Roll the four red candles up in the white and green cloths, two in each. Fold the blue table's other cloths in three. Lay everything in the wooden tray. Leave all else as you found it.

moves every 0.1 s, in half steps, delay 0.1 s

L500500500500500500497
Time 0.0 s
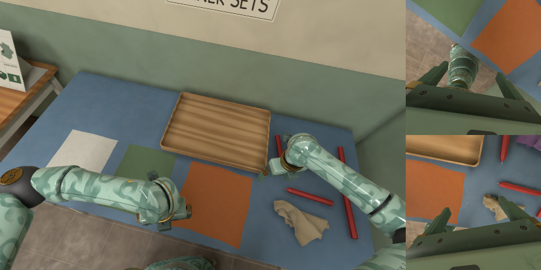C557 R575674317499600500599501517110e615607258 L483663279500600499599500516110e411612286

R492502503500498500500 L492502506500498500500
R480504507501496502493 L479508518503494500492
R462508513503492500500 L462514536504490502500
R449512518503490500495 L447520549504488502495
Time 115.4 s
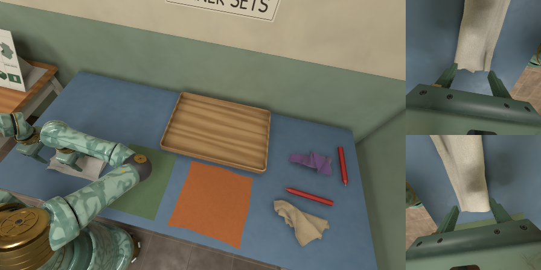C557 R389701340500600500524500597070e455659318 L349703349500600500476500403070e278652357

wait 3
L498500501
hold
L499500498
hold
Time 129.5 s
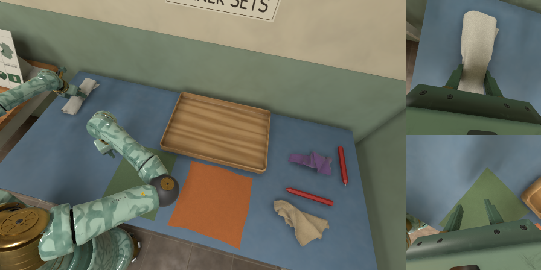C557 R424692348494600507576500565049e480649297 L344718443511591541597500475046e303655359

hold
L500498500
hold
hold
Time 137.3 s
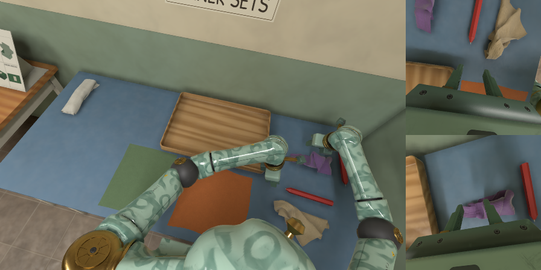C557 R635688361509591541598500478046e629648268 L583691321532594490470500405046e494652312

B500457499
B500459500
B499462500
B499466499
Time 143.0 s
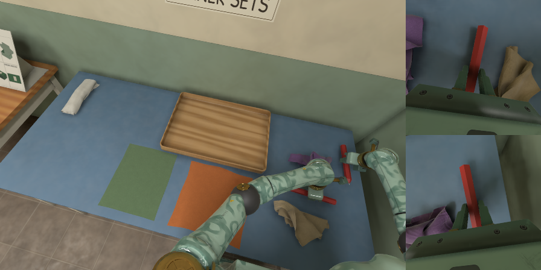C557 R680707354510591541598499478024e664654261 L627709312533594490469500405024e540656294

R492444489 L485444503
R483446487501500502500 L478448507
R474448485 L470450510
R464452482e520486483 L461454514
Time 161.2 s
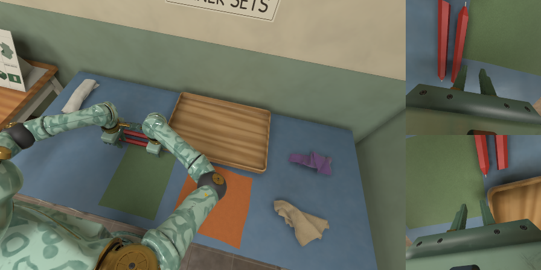C557 R464704354494600501523500597030e516654301 L421705364500600500477500403028e352656343

R522536493498500494500 L530538493
R512540499499500496500 L518542497
R506538501 L509538498
R503524500 L503524498
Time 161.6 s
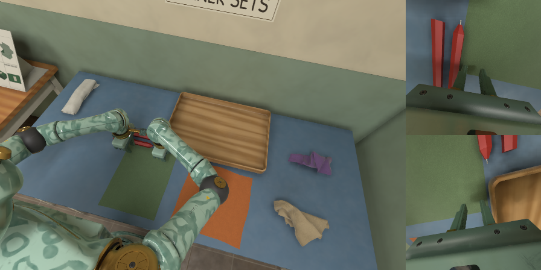C557 R469712353500600500523500597030e517657299 L429714362500600500477500403028e360661340

R499508498
R499500498
hold
hold
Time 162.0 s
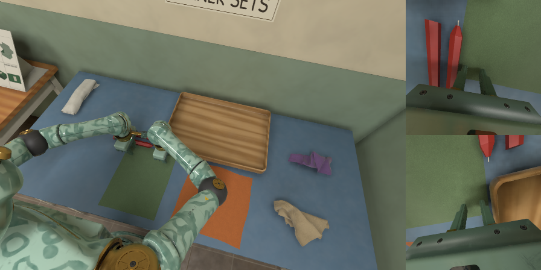C557 R470714353500600500523500597030e516658299 L429716362500600500477500403028e360662340

R500502503 L500502503
R501506504 L499506506
R502508506 L499508506
R502506506 L501508504
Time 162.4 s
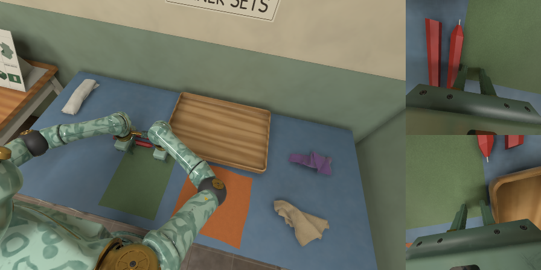C557 R470715353500600500523500597030e516658299 L429717362500600500477500403028e360662340

R500504503
L500500500
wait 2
L500500500
R500502500 L500502500
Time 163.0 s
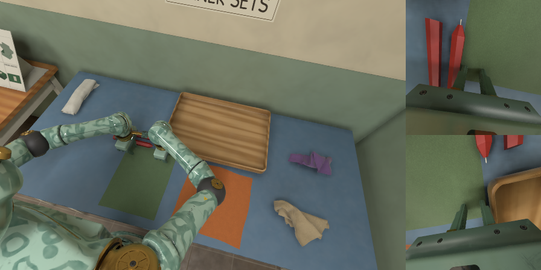C557 R470716354500600500523500597030e515659299 L429718363500600500477500403028e361663340

R500506500 L499504498
R499506498 L499506498
R499504498 L499506498
R499504498 L502506499
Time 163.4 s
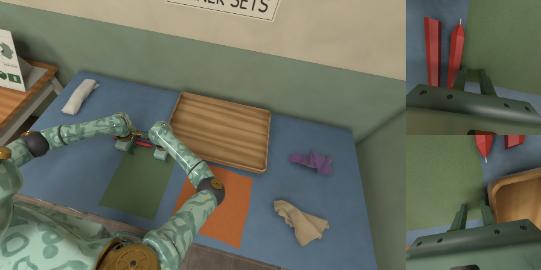C557 R470717354500600500523500597030e515659299 L429719363500600500477500403028e361663339

R502506499500500500497 L502506499
R502508499500500500508
R500506500
hold
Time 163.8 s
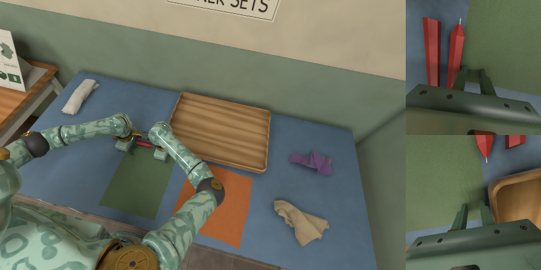C557 R470717354500600500523500597028e515660299 L429720363500600500477500403028e361663339

R502506499500500500496 L500506500500500500496
hold
R502504499500502500495 L500504500500500500497
hold
R500506500500500500496 L500504500500500500497
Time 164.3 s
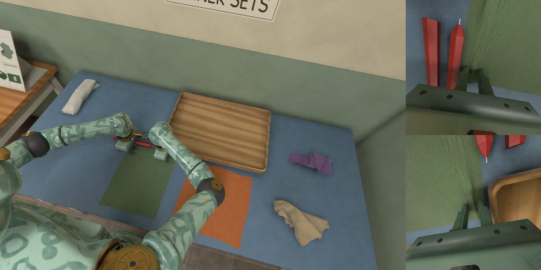C557 R470717354500600501524499597023e515660298 L429720363500600500477500403021e361663339

hold
R500504500499500498497
L500506500
R500506497500500500497 L500506500500500500496
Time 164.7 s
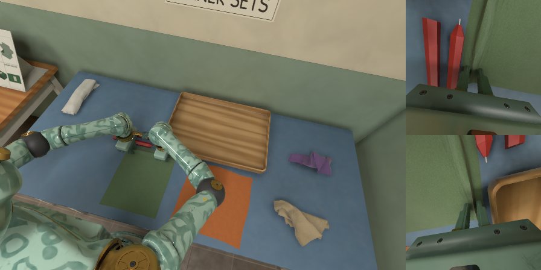C557 R470717354500600500523500597016e515659299 L429720363500600500477500403018e361663339

hold
L499504498500500500497
hold
R500506500498500501496 L498506501500498500497
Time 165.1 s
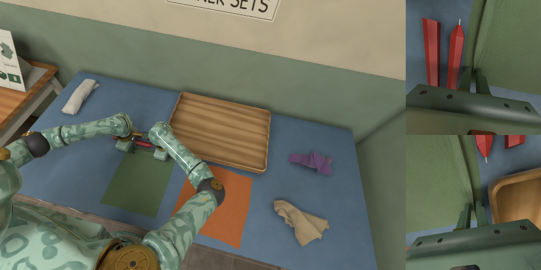C557 R470717354500600501523499597013e515660298 L429720363500600500476500403012e361663339

hold
L500506500500500500500
R502506499499500498500
R502506499499500498497 L500506500500500500497
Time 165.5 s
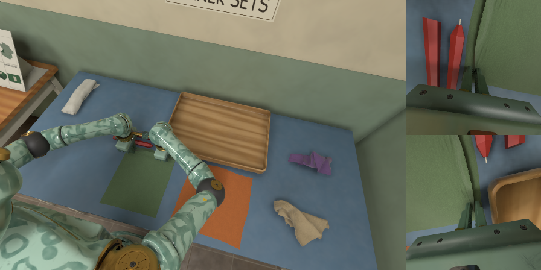C557 R470717354499600500523500597009e515660299 L429720363500600500477500403008e361663339

hold
R500506497500500500505 L497506500500500500505
hold
R499506498500500500495 L499504498500500500497
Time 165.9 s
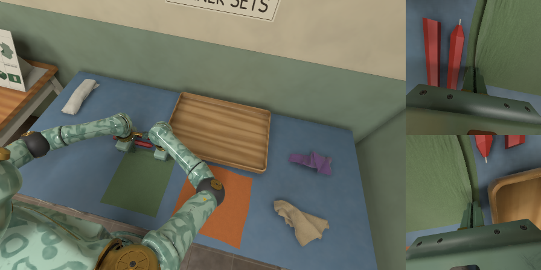C557 R470717354500600501523500597004e515660298 L429720363500600500477500403004e361663339

R500506500
L500506500
hold
hold
L498506501500500500505
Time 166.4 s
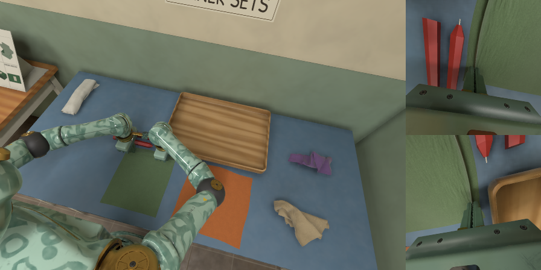C557 R470717354500600501523499597002e515660298 L429720363500600500477500403002e361663339

hold
hold
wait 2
R500492497 L498492497
R499476496 L498476494500498500500
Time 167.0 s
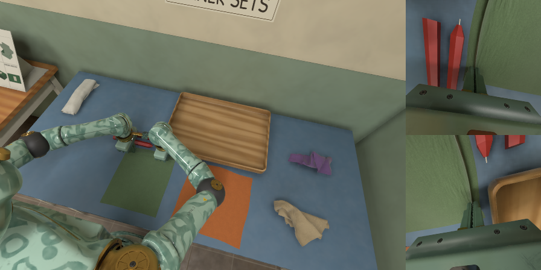C557 R470717354500600501523499597002e515659298 L429719363500600500477500403002e361663339

R497454492 L498456491
R496440488 L497442485
R497438485 L494438482500500500500
R497440485503500498500 L496440481503500500500
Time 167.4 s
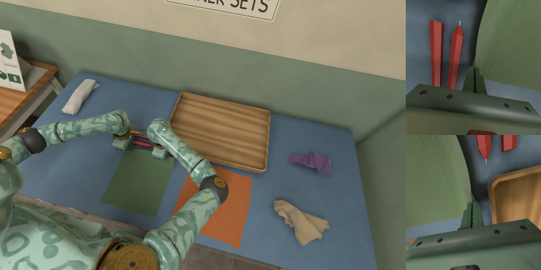C557 R469707352500600501523499597002e519653300 L429710361501600501477501403002e358658343

R494440482506500498500 L495442479507500500500
R495440479508500497500 L492442476509500498500
R492440476509500498500 L493442473509500498500
R491440474509500498500 L491442472507500500500
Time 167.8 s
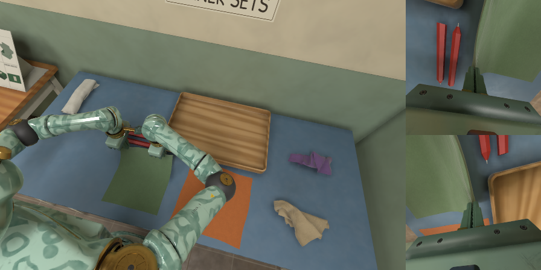C557 R468696349502600505523495597002e522647300 L428698357502600506477506403002e355652345

R491442474509500498500 L491442472507500500500
R490442473509500498500 L489444471509500498500e488462511
R489444471508500497500 L489446471509500498500e490462510
R487444472508500497500 L489446471509500498500e493456510
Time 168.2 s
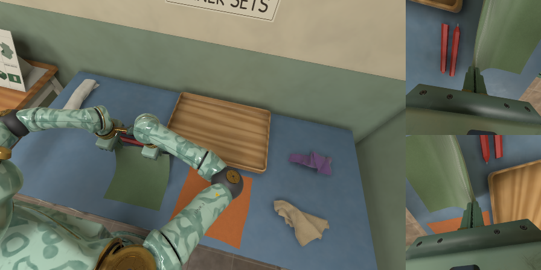C557 R467683343503599512523488596002e526639300 L426686351503599512478513403002e353643348

R487444472510498497500 L488444469509500498500e491450512
R483442470512498499500 L484442467510500497500e492444509
R476438468513500498500 L477440465512500499500e488438507
R471436467513500498500 L471440464512500499500
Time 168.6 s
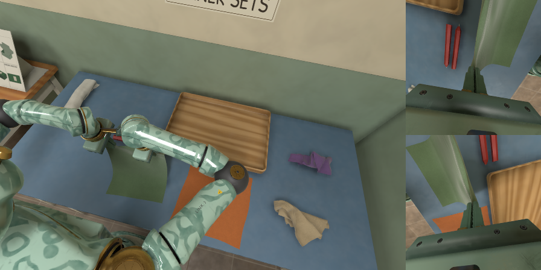C557 R463670336505598521522479595002e526626301 L422672344505598521478522405002e350629351

R466442470512500496500 L466446468513500498500
R462452476510500497500 L465452476513500498500
R461464487510500497500e468462524 L462466488509500498500
R457476499509500498500 L457478499506500498500
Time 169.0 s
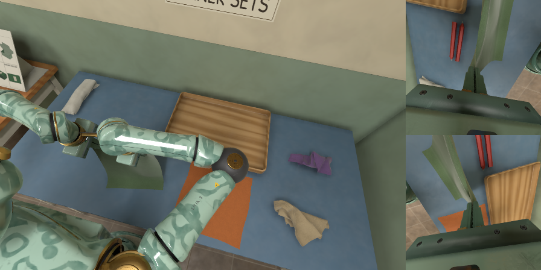C557 R456658330508595530522469593002e521614306 L415661339507595531478532408002e344618350

R442486508 L443486507504500499500
R428492513 L431490514e424508481
R431494514 L433494514e425514478
R447498512 L447500512e440516479
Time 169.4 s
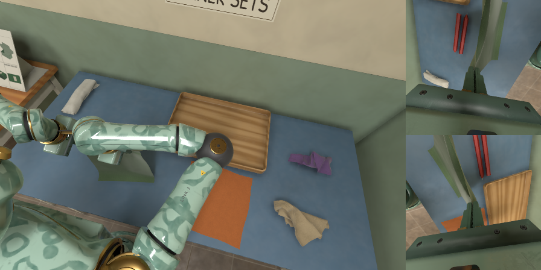C557 R443656332509594532522467592002e508610313 L402658341508594533479534408002e329619347

R472506513500500503500 L474506512498500501500
R495518516497500502500 L496516518496500501500
R509532528494500502500 L507532530494498502500
R511546539496500501500 L510544540
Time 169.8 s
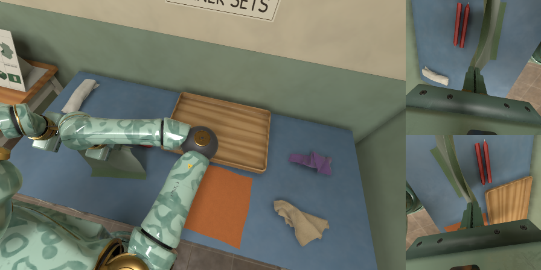C557 R438657335508595531522468592002e505612315 L397660344508595531479532408002e325622345

R512554546496500501500e506570501 L511552549496500501500
R512558551496500501500 L512556553496502501500
R513558552496500501500 L512556553496500501500
R512556551496500501500 L513552552496500501500
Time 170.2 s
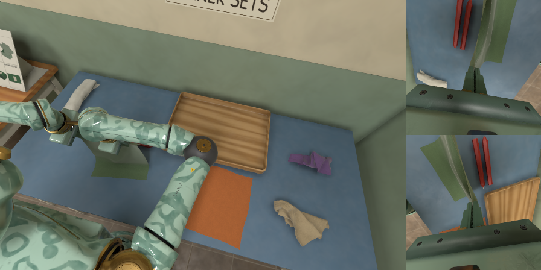C557 R441670347507596526522473594002e506629315 L400673355506596526478527406002e326636344

R512550546494500502500 L511546549496500501500e515550494
R510544545494500502500 L512544546494500499500
R510542545494500502500 L510542545493500500500
R512542543494500502500 L513540545493500500500
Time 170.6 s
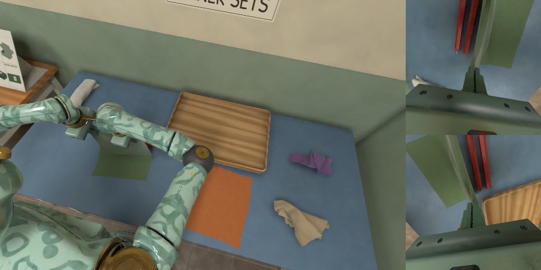C557 R443681357506598521523478595002e503638315 L402683365505598521478522405002e330645343

R512542543492500503500 L512538546493500500500
R510540545492500503500e474534499 L512538546494500502500
R510538545494500502500e471530501 L513538548496500501500
R510538545494500502500 L513536548494500499500
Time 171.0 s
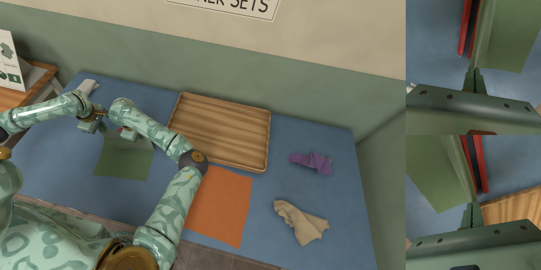C557 R446690367504599515523485596002e498645315 L404692375503599515478516404002e336650343

R510538545494500502500 L513536548494500499500
R510536547496500501500 L514536549496500501500
R510536547496500501500 L512534551497500502500
R509532546496500501500 L511530549498500501500
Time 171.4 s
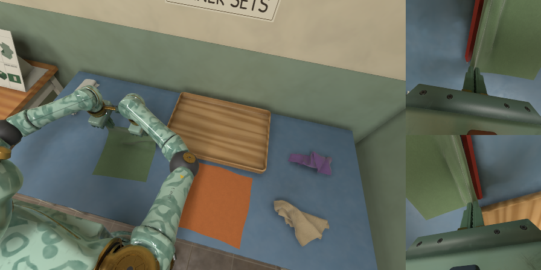C557 R448698377503599510523490597002e490648316 L407700385502599510478510403002e345653344

R507526537 L512524541497500500500
R506518528500498500500 L509516528
R503508515 L505506516
hold
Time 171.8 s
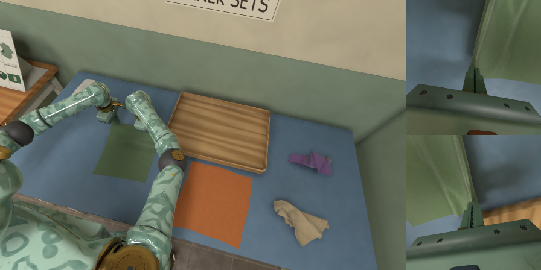C557 R450704385502600508523492597002e483647317 L409706393502600508477508403002e351654344

hold
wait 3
R500498500
R498496501
hold
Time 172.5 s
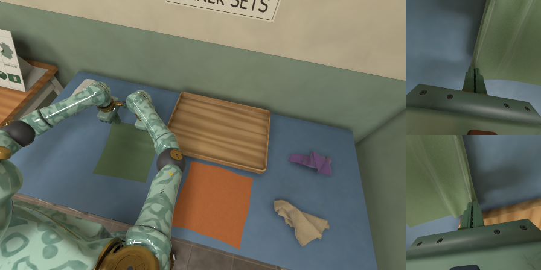C557 R450704385502600508522492597002e483647317 L409706393502600508478509403002e351654344

hold
hold
R502504499498502501500 L502504499498500501500
R500510497497502502500 L502510499
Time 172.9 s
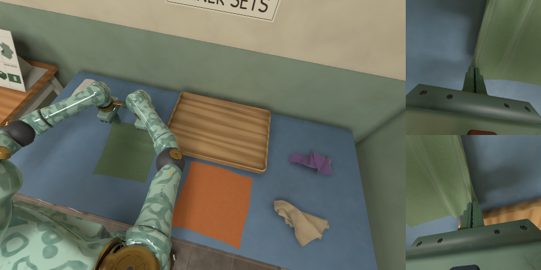C557 R450704385502600508523492597002e483647318 L409706393502600508478508403002e351654344

R500516497496500501500 L503514500496500501500
R499520496496500501500 L502518499496500501500
R498522494494500502500 L500520497494500502500
R498522494492500503500 L498520494493500500500
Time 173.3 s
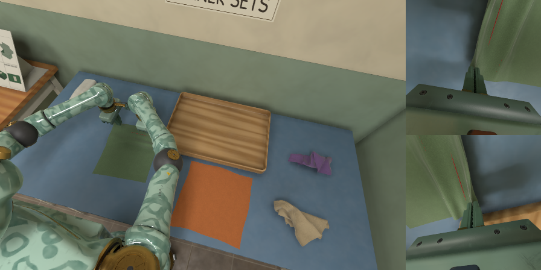C557 R450708385501600504523496597002e480648318 L409710393501600504477504403002e354655344

R498518494491500502500 L500516493493500500500
R497512492 L498512494494500502500
R498504494 L499506496
R502500496498500501500
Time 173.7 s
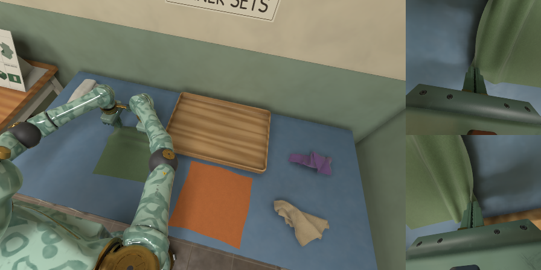C557 R449711384500600500523500597002e478649318 L409713392500600500477500403002e356655344

R502498499
hold
hold
R501498502500500500510 L501498502500500500510
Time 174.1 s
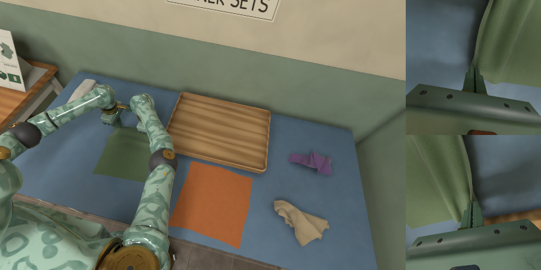C557 R449711384500600499523501597002e477648318 L409713392500600500477500403002e356655344

R501498504500500500512 L501498504500500500512
R499498506 L502500506
R501500504502500499507 L502500506500500500506
R502500506 L502498506
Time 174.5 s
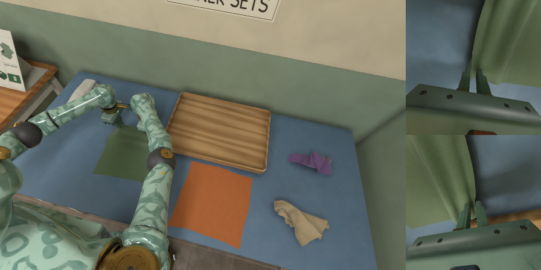C557 R450711385500600500523500597021e476648318 L409713393500600500477500403020e357655344

R502498506500500500506 L502498506500502500507
R500498507500500500500 L500498507
R501498504 L499498506
R501498502
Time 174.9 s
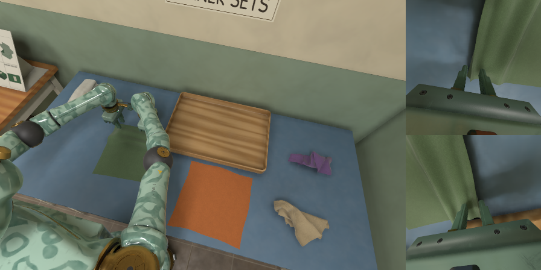C557 R450711386500600500523500597027e473646319 L409713395500600499477499403027e358654344

hold
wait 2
R496492501500500500506 L503492498500500500506
R493486500500500500519 L508486497502500499519
R489480498 L508482494
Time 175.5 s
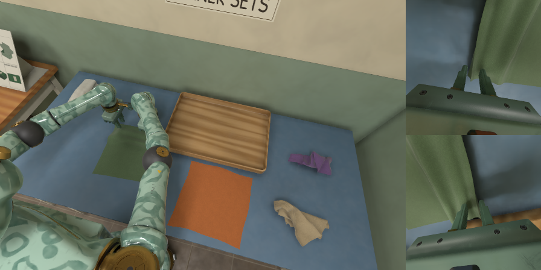C557 R449710387500600500523500597044e472645319 L410712395500600500477500403045e359654344

R489480495500500500518 L506482491500498500518
R493484490 L502484486
R497490485500500500517 L497488482500500500517
R495492476 L495492476
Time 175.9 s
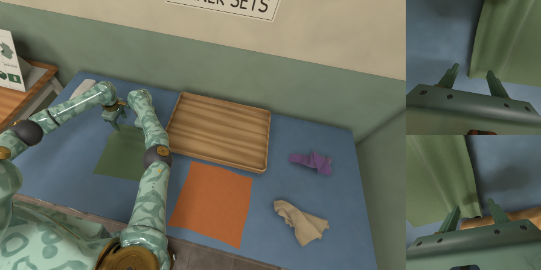C557 R448706385500600500523500597077e476646319 L411709393500600500477500403077e356654344

R493494470501500502509 L493494470500500500509
R495496474 L493496473
R495498479500500500500 L496498478
R496498488 L498500487
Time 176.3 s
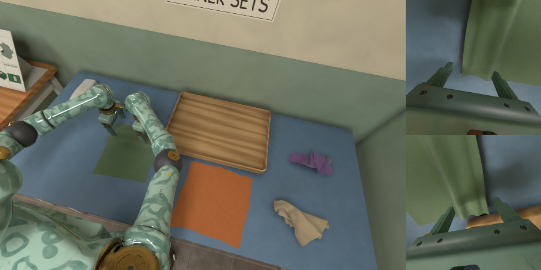C557 R447705380500600501523499597090e482649317 L409708388500600501477501403090e351655344

hold
hold
hold
R494502499500500500506 L505502496500500500506
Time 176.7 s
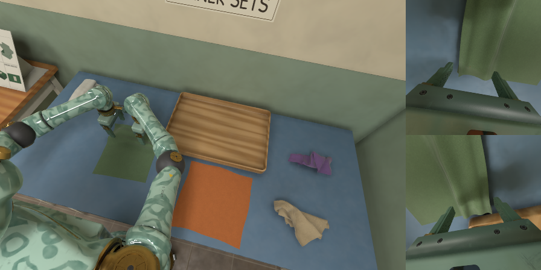C557 R446705379500600500523500597090e483650317 L409708387500600501477501403090e351655344

R490506497500500500516 L508506494498500501516
R489514495 L511514492
R490518497 L511518492
R493522498 L506522495
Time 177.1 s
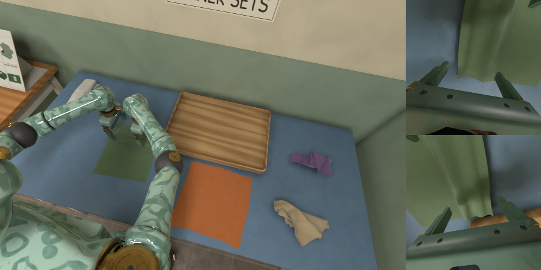C557 R445707379500600500523500597106e481650317 L411710386500600500477500403106e353656343

R496524498 L502522499
R499526498 L500524500
R500524500 L502524499
R500520500 L502522499
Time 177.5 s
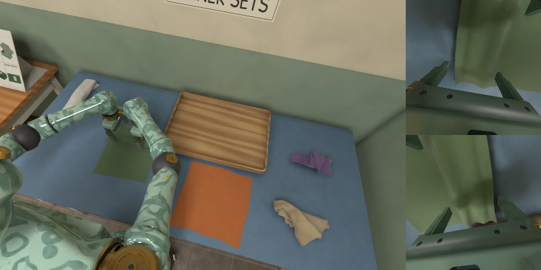C557 R444712379500600500523500597106e479652316 L412715385500600500477500403106e354658342

R500516497 L500516500
hold
hold
L499500498
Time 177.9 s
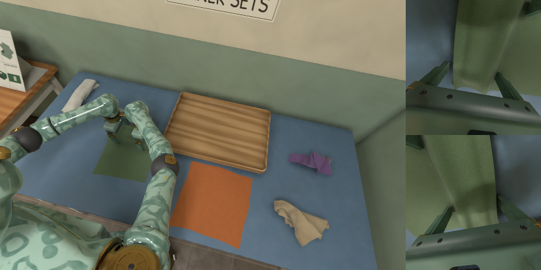C557 R444716379500600500523500597106e478654316 L412718385500600500477500403106e355660341

L499500498
hold
hold
R499500498499500498497 L500498497500500500497
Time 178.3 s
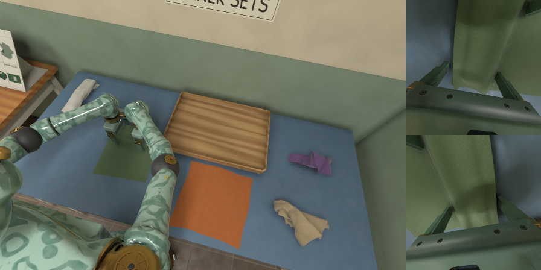C557 R444716379500600500523500597106e478654316 L412719385500600500477500403106e355660341

hold
R498498497500500500496 L499500496500502500496
R499498496500500500493
R499500496 L499498496500500500497
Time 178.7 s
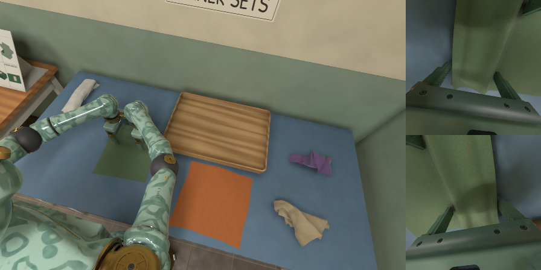C557 R444716378500600500523500597096e478654316 L412719385500600500476500403099e354660341

R499500496500500500496 L499498496
L499500496500500500496
R500500497500500500497 L499500496
R499500496 L499500496502500499497
